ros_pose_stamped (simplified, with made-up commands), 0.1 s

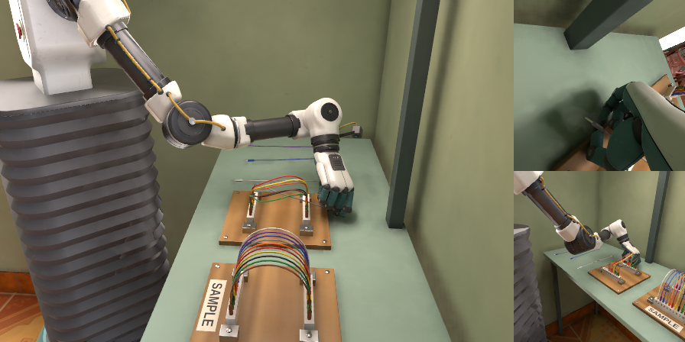R 389 -547 -6, -20 11 -97, -15 -99 -8, 8, tips 17 30 106, 18 64 108, 6 43 74, -10 40 66, -22 39 60. Base. Camera -227 -1154 513, 51 74 -44, 82 -57 -1
pose: {position: {x: 0.3886, y: -0.5470, z: -0.0056}, orientation: {x: -0.991, y: 0.072, z: 0.105, w: 0.046}}
gripper: {position: 0.0082}
thumb: {thumb_x: 0.0173, thumb_y: 0.0304, thumb_z: 0.1061}
index: {index_x: 0.0177, index_y: 0.0640, index_z: 0.1077}
middle: {middle_x: 0.0058, middle_y: 0.0432, middle_z: 0.0736}
ring: {ring_x: -0.0098, ring_y: 0.0402, ring_z: 0.0658}
little: {little_x: -0.0216, little_y: 0.0388, little_z: 0.0596}
base: {forward: 0.0000, left: 0.0000, turn_left: 0.000}

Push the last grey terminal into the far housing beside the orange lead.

pose: {position: {x: 0.3876, y: -0.5470, z: -0.0071}, orientation: {x: -0.991, y: 0.072, z: 0.106, w: 0.046}}
gripper: {position: 0.0019}
thumb: {thumb_x: 0.0174, thumb_y: 0.0345, thumb_z: 0.1061}
index: {index_x: 0.0177, index_y: 0.0590, index_z: 0.1077}
middle: {middle_x: 0.0057, middle_y: 0.0433, middle_z: 0.0739}
ring: {ring_x: -0.0099, ring_y: 0.0402, ring_z: 0.0654}
little: {little_x: -0.0214, little_y: 0.0388, little_z: 0.0595}
